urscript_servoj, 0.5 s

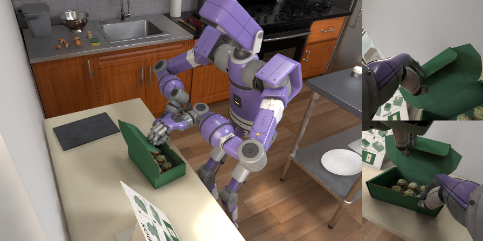R joints 58 51 -68 136 8 -69 91, 418 -63 912, 17 37 -91, 99 -6 16, 0, tips 16 41 124, 21 53 125, 4 54 125, -12 54 122. L joints 82 31 -88 127 -22 -94 86, 515 22 1026, 71 0 -70, -70 0 -71, 31, tips 15 -25 124, 21 -71 126, 4 -70 125, -12 -69 122. Torso joints 459. Base. Camera 950 753 1772, -49 -63 -60, -81 58 5
servoj([1.0119, 0.8847, -1.1877, 2.3674, 0.1316, -1.2080, 1.5946]) # right
rq_move(255) # right
set_thumb([0.016, 0.041, 0.124]) # right
set_index([0.021, 0.053, 0.125]) # right
set_middle([0.004, 0.054, 0.125]) # right
set_ring([-0.012, 0.054, 0.122]) # right
servoj([1.4249, 0.5376, -1.5325, 2.2089, -0.3877, -1.6481, 1.5053]) # left
rq_move(172) # left
set_thumb([0.015, -0.025, 0.124]) # left
set_index([0.021, -0.071, 0.126]) # left
set_middle([0.004, -0.070, 0.125]) # left
set_ring([-0.012, -0.069, 0.122]) # left
set_torso([0.459])
set_base([0.000, 0.000, 0.0000])

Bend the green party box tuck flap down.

servoj([1.1025, 0.8996, -1.1532, 2.3622, 0.3359, -1.2221, 1.5340]) # right
rq_move(254) # right
set_thumb([0.015, 0.040, 0.124]) # right
set_index([0.020, 0.055, 0.125]) # right
set_middle([0.004, 0.055, 0.125]) # right
set_ring([-0.013, 0.056, 0.122]) # right
servoj([1.5064, 0.5217, -1.3988, 2.3041, -0.0883, -1.7582, 1.4030]) # left
rq_move(122) # left
set_thumb([0.015, -0.015, 0.124]) # left
set_index([0.021, -0.080, 0.125]) # left
set_middle([0.004, -0.081, 0.125]) # left
set_ring([-0.012, -0.079, 0.122]) # left
set_base([0.000, 0.000, 0.0001])
